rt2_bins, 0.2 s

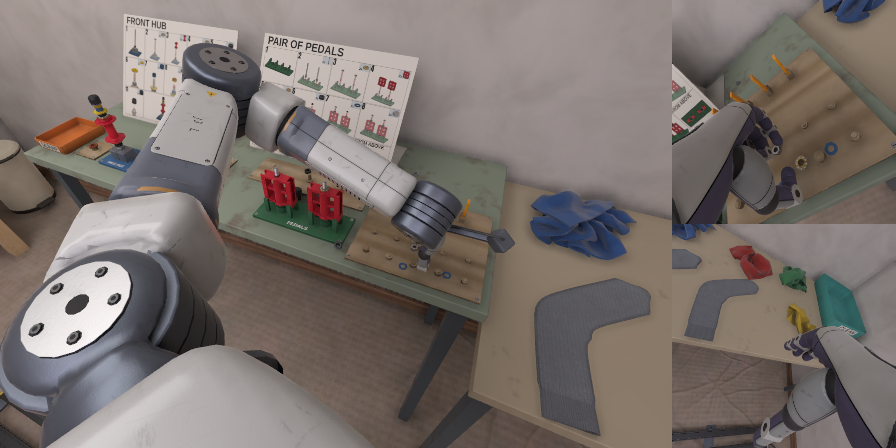R 425 -441 254, 0 0 -100, 100 0 0, 96, tips 15 -12 123, 21 106 124, 4 106 125, -13 107 122, -28 104 102. L 504 237 37, 0 0 -100, -92 -40 0, 16, tips 17 -25 106, 17 -69 108, 7 -43 74, -10 -40 66, -22 -39 59. Base. Head 47 46. Camera 104 59 534, 47 51 -72, 74 -68 0

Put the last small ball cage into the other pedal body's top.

0 128 128 128 128 128 128 0 128 128 128 128 128 128 128 128 128 128 128 128 128 128 128 129 127 117 128 128 128 210 128 128 128 128 128 128 128 128 128 128 128 128 128 128 128 128 128 128 128 128
